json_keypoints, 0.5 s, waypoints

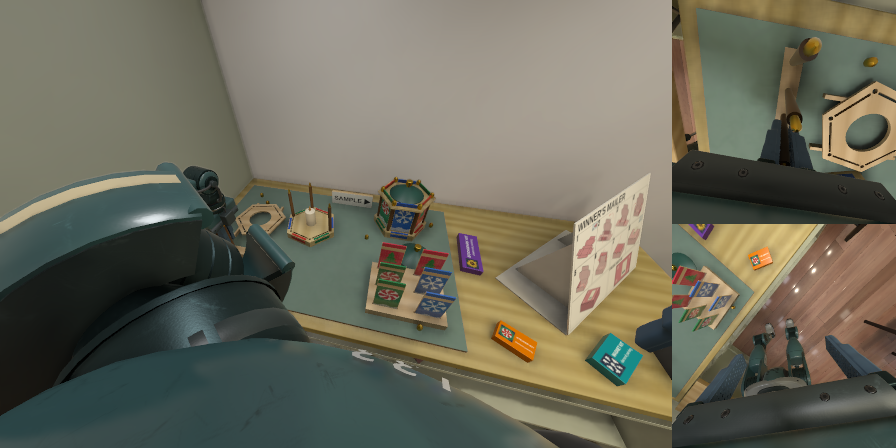R 330 -125 398, 0 0 -100, 0 -100 0, 110. L 152 633 83, 0 1 -100, 86 51 0, 10. Base. Head 48 44. Camera 84 61 594, 48 54 -69, 74 -67 0
{"right": {"points": [329.6, -125.5, 517.8, 329.6, -60.4, 397.8, 329.6, -190.4, 397.7]}, "left": {"points": [151.8, 631.3, 202.7, 164.7, 640.4, 82.8, 138.5, 624.8, 82.7]}, "base": [0.0, 0.0, 0.000], "head": [0.838, 0.766]}

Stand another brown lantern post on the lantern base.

{"right": {"points": [329.5, -125.6, 517.3, 329.5, -60.5, 397.4, 329.4, -190.5, 397.3]}, "left": {"points": [182.2, 622.6, 261.0, 189.5, 629.5, 141.0, 172.3, 619.3, 141.0]}}
